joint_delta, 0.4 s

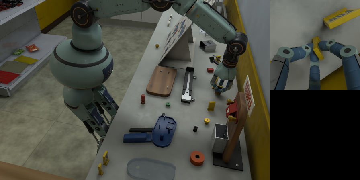R joints 6 60 55 7 63 -26, 629 -49 37, -6 11 -99, 96 27 -3, 2, tips 0 -7 145, 13 7 146, -6 2 145. Torso joints 280. Base. Camera 463 -983 704, -20 76 -62, 97 25 0

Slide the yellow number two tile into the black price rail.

R501447522494527520513t500518488i475485482m524487480 B500500500
